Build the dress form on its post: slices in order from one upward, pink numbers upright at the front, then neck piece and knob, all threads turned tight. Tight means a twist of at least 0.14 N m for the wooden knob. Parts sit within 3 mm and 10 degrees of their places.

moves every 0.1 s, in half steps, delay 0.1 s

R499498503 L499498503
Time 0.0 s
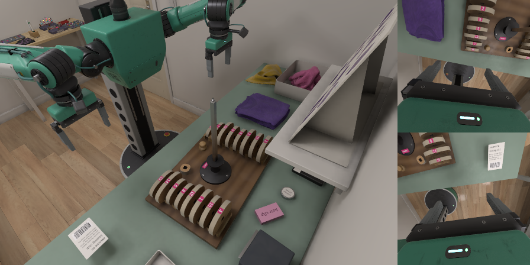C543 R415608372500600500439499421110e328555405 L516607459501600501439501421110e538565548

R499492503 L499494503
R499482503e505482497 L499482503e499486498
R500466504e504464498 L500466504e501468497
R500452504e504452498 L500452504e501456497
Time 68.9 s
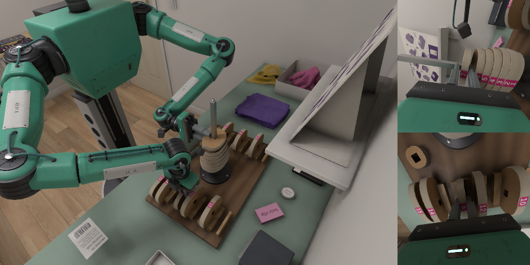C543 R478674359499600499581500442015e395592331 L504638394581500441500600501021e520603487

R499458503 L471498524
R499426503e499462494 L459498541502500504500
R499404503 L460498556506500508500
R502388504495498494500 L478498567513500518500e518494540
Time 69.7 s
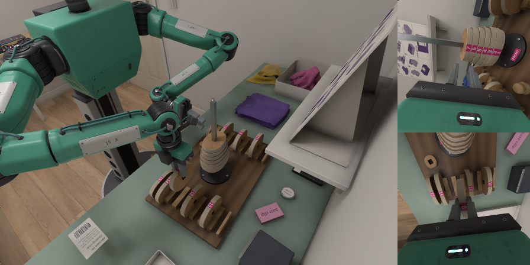C543 R479642360512599490580484443015e389577327 L499638414578526443479597515024e525602499

R507438506479500468500 L533506547521498532500
R505440506477500469500 L537510542521498532500
R505438506476500467500 L540512539522498534500e517460576
R505438506477500469500 L541512536521500532500
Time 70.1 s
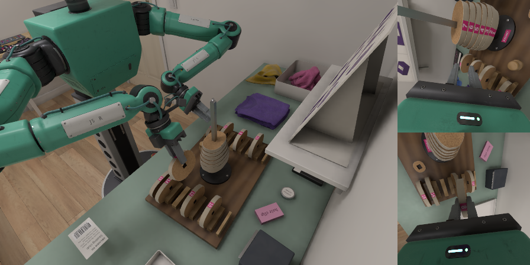C543 R481627361537589472572453449015e383572326 L507641424567555451455583532024e530594520

R505440506479500468500 L540512534523500531500
R506438508479500468500e490484498 L540514530523500531500
R506438508477500469500 L540514524521498532500
R503436507477500469500 L539514517521498532500
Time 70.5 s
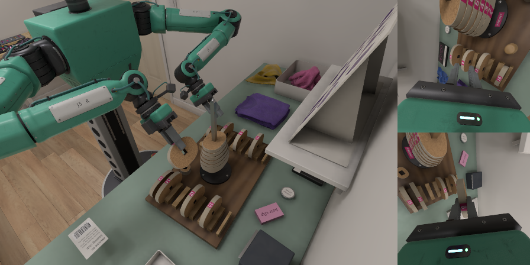C543 R482615362554574461560433457015e381569325 L515643430554574460439567543024e531588530

R503436507477500469500 L539516513524500533500
R503436507479500468500 L536516506523500531500
R504436509478500466500 L536516501521500532500
R506438513476500467500e512492503 L535518495521500532500
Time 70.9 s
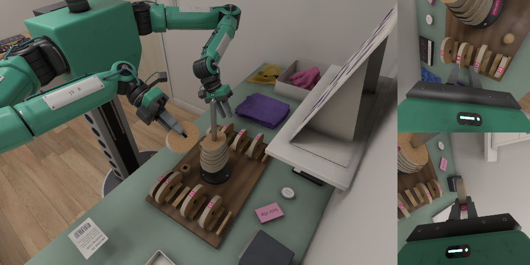C543 R483602364569552450543415470015e381568325 L523647432535590474426543551024e531584534

R509438520476500467500 L536518488522500534500e502494462
R516440530477500469500 L535522480521500532500e502496446
R524446542477500469500 L534526478522500529500e499510441
R539462561480500472500 L528538480519502527500e497524440
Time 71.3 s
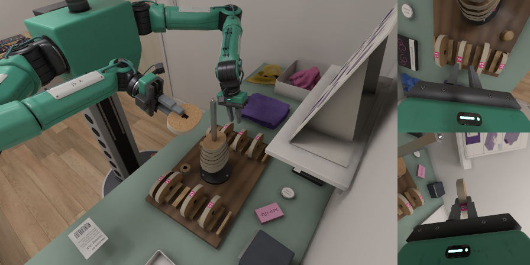C543 R486589368578525443521403485015e385566326 L532652428512599489419516556024e532582527

R552476575485500476500 L520544486514502520500e495526452
R558488583487500482500 L511540495507500510500
R556498582490500487500 L503530501
R546510571491500491500 L498514501
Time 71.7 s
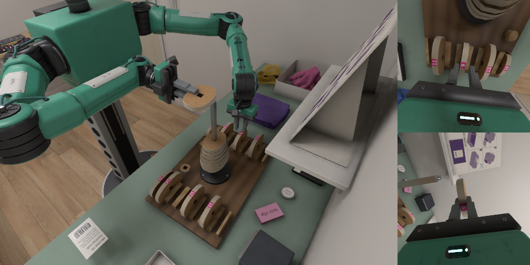C543 R499585386581505442504400497015e412568337 L536661425499600498418501558024e531588518

R537518556494498492500 L498504501
R521522532e536516525
R507522515499500498500e520510515
R500512504
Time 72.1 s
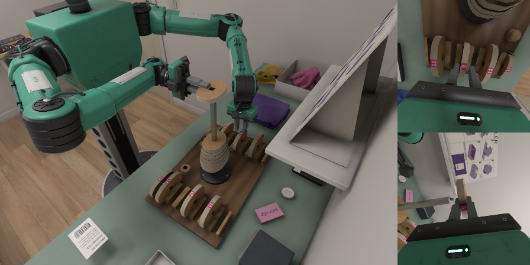C543 R505589394581500442501400500015e421571344 L536662425500600497418501558024e531589518

hold
R496502500
hold
hold
hold
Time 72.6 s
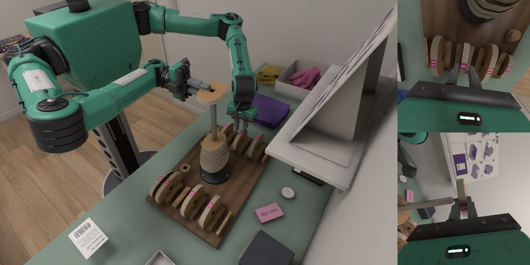C543 R505591394581500442501400500015e422572344 L536662425500600497418501557024e531588518

R497498499 L496496500
R497498497 L495496498
hold
hold
hold
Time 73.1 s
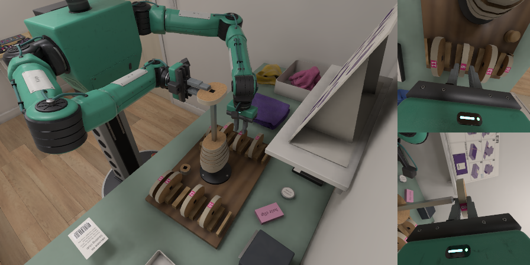C543 R505591394581500442501400500015e422572344 L536662425500600497418501557024e531588518

R499508503499500498500 L498508501
R500518504 L500518500
R500528504 L500532500
R498530501 L498538501
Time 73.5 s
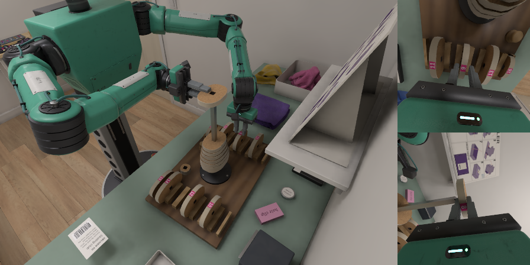C543 R505593394581500442500400500015e422573344 L536664425500600497418501557024e531589517

R496540502 L496534502
R496552502e504530505 L498524501
R496572500e506540508 L498510501500500500500
R497588499e504552509
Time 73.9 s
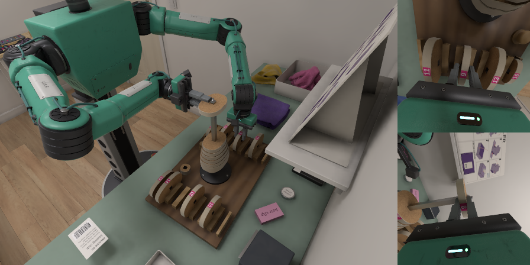C543 R505603394581499442500400501015e423579345 L536671425500600498418501557024e530593517

R498594501e506556513
R496596502e507554515
R496586502
R497574499
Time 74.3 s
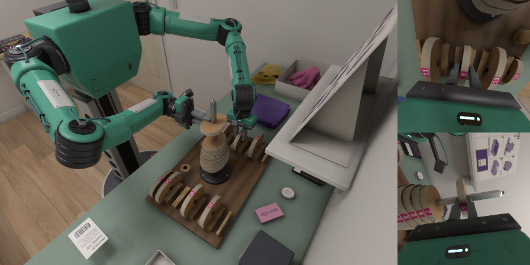C543 R505624394581499442500400501015e425590348 L536671425500600498418501558024e530593517

R497554499
R496534502
R496514502
hold
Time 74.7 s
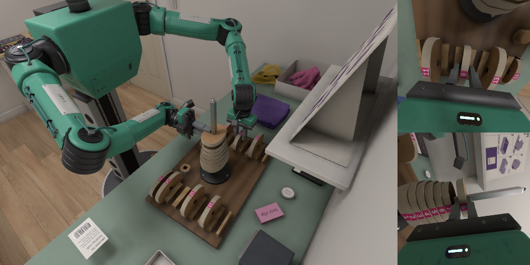C543 R505634394581499442500400501015e424598349 L536671425500600498418501558024e530593517

hold
R498498501500500500510 L498498501500500500484
R498498501500500500506
hold
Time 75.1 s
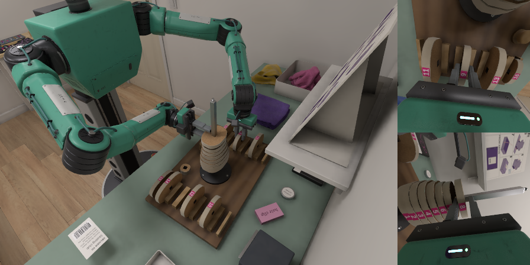C543 R505634394581500442500400501025e424598350 L536671425500600498418501558016e530593517

hold
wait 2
R484498509e503498503 L497482499
R469498519e504502505 L497460499
R450496525503502503500e498508501 L497426499
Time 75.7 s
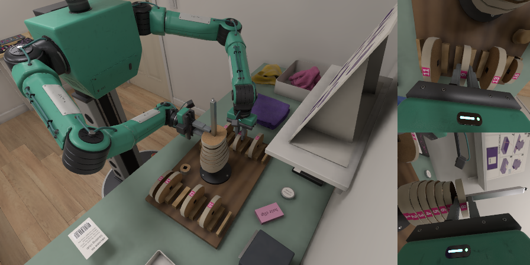C543 R504635395581500442500400501021e425598350 L536670425500600498418501558015e530593517

R436496523506500508500e489508494 L498402501
R431496503512500516500e468498473 L496386500497500493500
R433500478519500527503e448484454 L495390498491500486500
R442502461522500529500 L492404497485500476500
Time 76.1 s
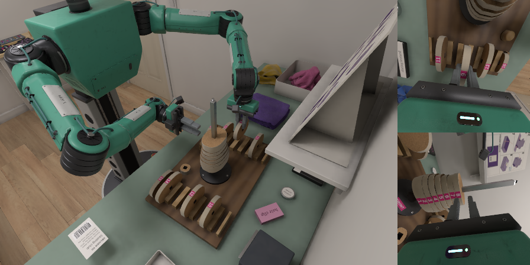C543 R493634399581508442507400496021e422599348 L536652425502600496418503557015e531584519

R449504457523500531500 L491422495480500472500e503462530
R458508456521500532500 L489434496477500469500e503466530
R464512455521500532500 L490438498477500469500
R472516453521500532500 L490442498479500468500
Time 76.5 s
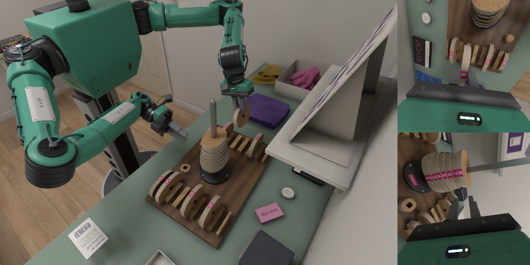C543 R482636390576535446529406480024e407593337 L534634424521596483421527555015e532575526

R477516451523500531500 L489440496479500468500
R479518450523500531500 L489440496476500467500
R479520450521500532500 L488440499476500467500
R484518450521500532500 L488438499478500466500
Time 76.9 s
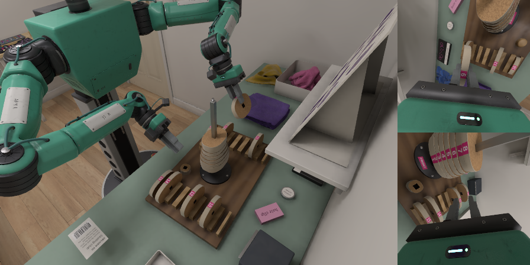C543 R477640379565560453549420465024e392587329 L532622424542585468431553549015e532571531

R488518450521500532500e458464486 L488438499479502468500
R496520449521500532500 L488438499477502469500
R505520449521502532500 L488438499477500469500
R517520450523502531500 L487438500478500466500e500486500
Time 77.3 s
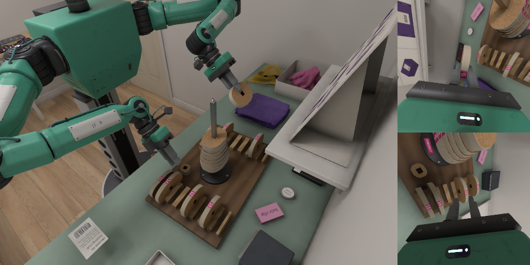C543 R475644368548580465566440454024e383580326 L530609423560566455446575538015e531569534

R530520451523500531500 L484436499478500466500
R549520449523500531500 L482436495477500469500
R564522448523500531500 L480440490477500469500
R571524449521500532500 L471444480478500466500
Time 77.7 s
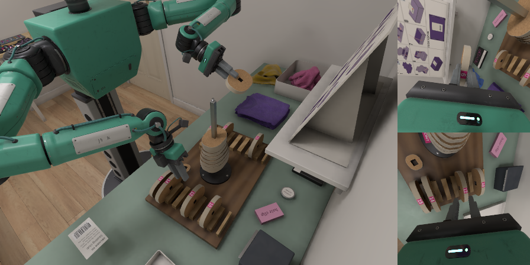C543 R481649357527594479577466446024e386578326 L527596423573542446466591524015e531567533

R571524449521500530500 L461450467479500468500
R564528453518500525500 L449462446481500473500
R552536461515500522500e583524541 L439476429483500477500e492504383
R531536477509500514500 L435490420487500482500e485506377
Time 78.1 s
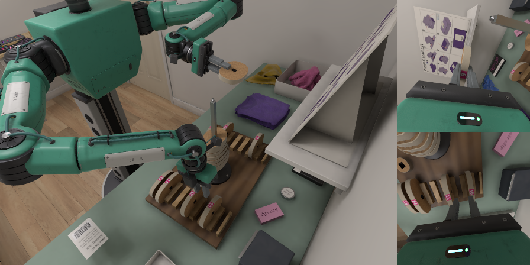C543 R497654347506600495581492442024e403582333 L520586416580516442487599510015e532567520

R511530491 L438498423489500485500e477510383
R499518498 L444510436492500488500e478516404
L455516450494500492500e480520428
L475522470e487520458
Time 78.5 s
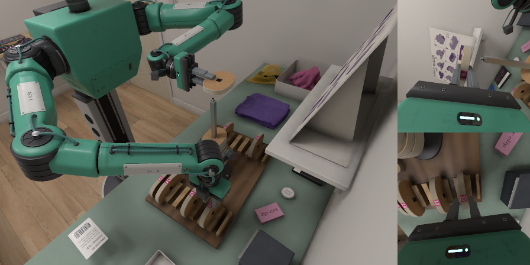C543 R501661343499600499582500442024e410585337 L507586399581502441498600502015e527569496

L491522489
L497514499499502498500
hold
L497500503500500500500
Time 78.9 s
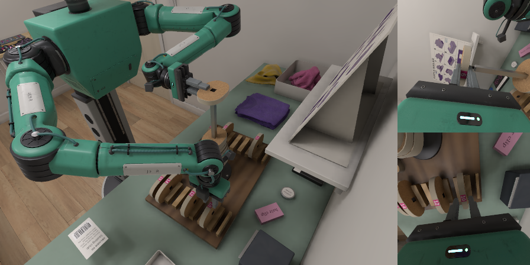C543 R501661343500600499582500442024e410585337 L504590395581500441500600500015e525572489

L497498503
L499498503
hold
hold
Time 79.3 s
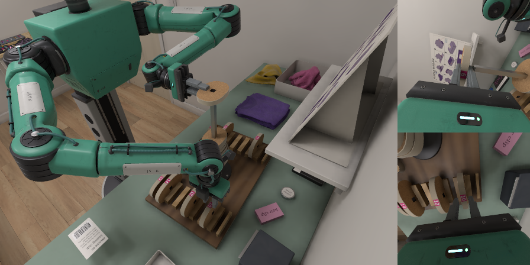C543 R501661343500600499582499442024e410585337 L504590395581500441500600500015e525572489

R500498504 L500498504
L500498504
L500498504
hold
hold
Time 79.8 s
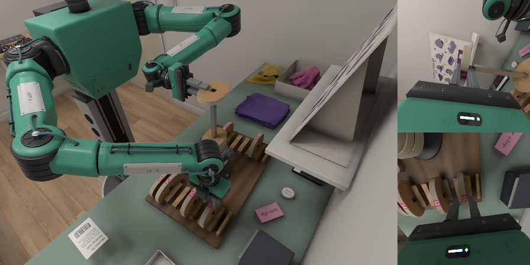C543 R501661343500600499582500442024e410585337 L504590395581500441500600500015e525572490

R499496503
R499502503 L499504503
R499510503 L496516502
R499524503 L496526500
R499536503 L496530502
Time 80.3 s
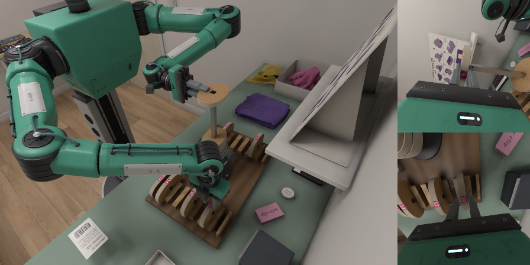C543 R501663343500600499582499442024e411586337 L504593395581500441500600500015e525573490

R496538502 L496542502e497524495
R498528501500502500500 L497562503e497532495
R499516503 L499580503e495546494
R499506503500500500500 L499594503e492556493
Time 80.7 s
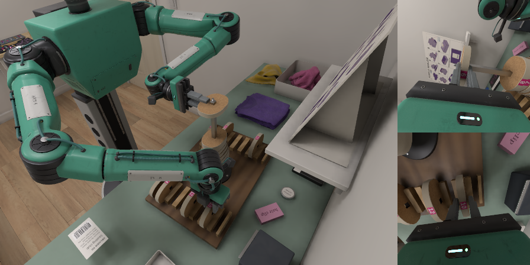C543 R501670343500600499581500442024e411590338 L504604395581500441500600500015e525579488

L497600503e490560492
L497594503e488558492
L497578503e489550496
L499554503e492534497
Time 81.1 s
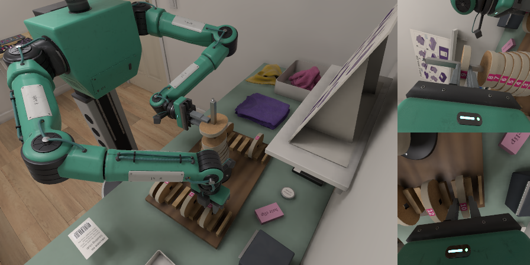C543 R501671343499600499581500442024e412590338 L504624395581500441500600500015e523590486

L499526503
L499510503
hold
hold
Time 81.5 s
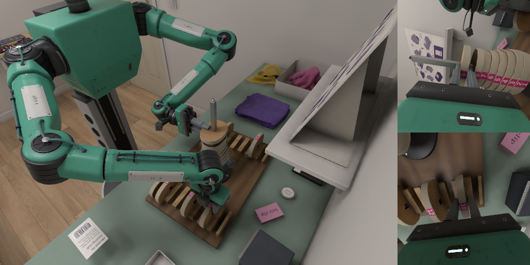C543 R501670343500600499581500442024e412590338 L504630395581500441500600500015e522595486

R499498503500500500484 L499498503500500500510
L499498503500500500506
hold
hold
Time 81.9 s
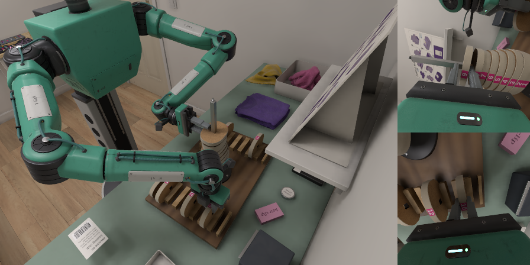C543 R501670343499600499581500442015e412590338 L504630395581500441500600500021e522595486

hold
hold
R499480503 L485496511
R499458503 L473498523
R498426501e502464495 L460498538501500502500
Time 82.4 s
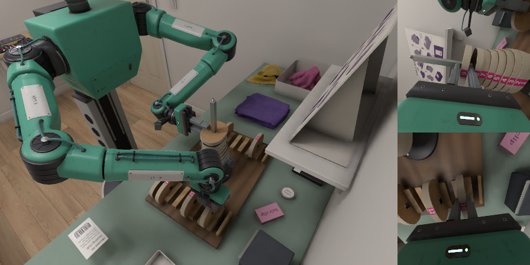C543 R501668343500600499581500442015e411590338 L502630396581500441500600501021e522595486

R497402503e494450492 L458496552505500506500
R496386506495500494500e483444486 L476496562512500516500
R494388511490500487500e472446482 L501500568519500527503
R492404517484500479500 L519502564521500530500
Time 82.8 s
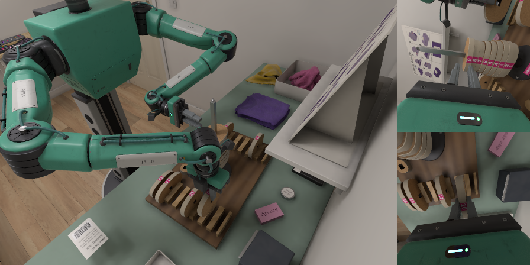C543 R501648344503600497581495442015e409580335 L496630407580511441491599507021e523597489

R488426521480500472500 L525506559522498529500e530478579
R485436520479500468500 L531510552523498531500e526472580
R485442520479500468500 L532514545521498532500e522474580
R488442521477500469500 L537520542521500532500e516476583
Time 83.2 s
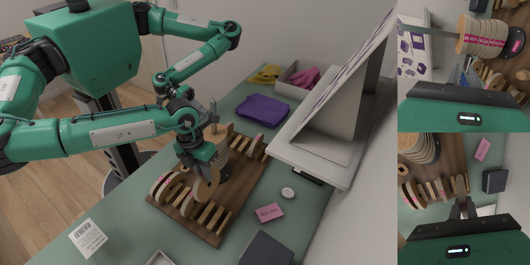C543 R498632348524595482578470444015e398570330 L502632419575538446469592523024e528592505

R488442521477498469500 L540522539521500532500e512474578
R486440522478498466500 L542522538521498532500
R483442521478500466500 L541522536521498532500
R485440520477500469500 L541524532521500532500
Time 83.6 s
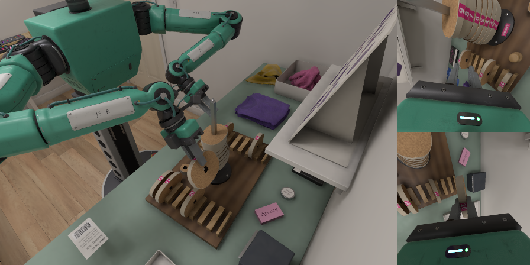C543 R496620352545583467568444452015e390566328 L510637427563562454449578536024e531587522

R486440522477500469500 L543524526521500532500
R486440522477500469500 L547524520523500531500
R484438523479500468500 L550524512523500531500
R483438521479500468500 L553522500521500532500
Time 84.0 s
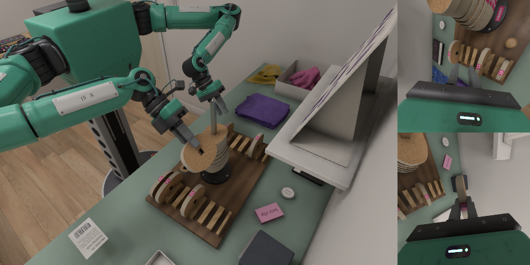C543 R493607356563563455552423464015e384564326 L520642431546582466433557547024e531583533

R484438523476500467500e498494501 L555524490521500532500
R486440526476500467500e506490504 L563524473523500531500
R489442534477500469500e514500502 L567524460523500531500
R496446544479500468500e535504510 L570524450521500532500
